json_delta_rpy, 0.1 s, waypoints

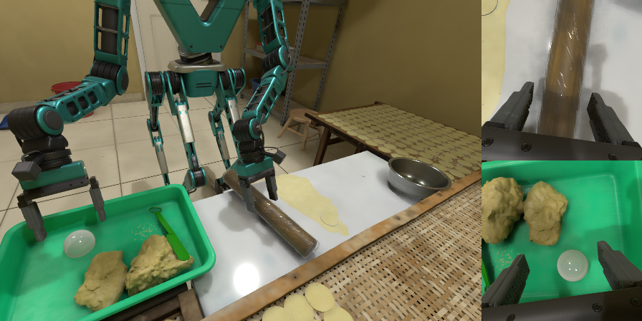R 449 -429 100, 42 3 -91, 8 -100 1, 94. L 507 9 42, 45 7 -89, 16 -99 0, 74. Camera 872 -286 485, -72 42 -55, 46 88 7

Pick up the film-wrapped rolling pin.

{"right": {"position": {"x": 37.2, "y": 19.0, "z": 6.6}, "rotation": {"roll": 0.1, "pitch": 0.7, "yaw": 1.8}}, "left": {"position": {"x": 1.4, "y": -0.1, "z": -11.3}, "rotation": {"roll": -0.1, "pitch": -0.1, "yaw": 0.7}}}
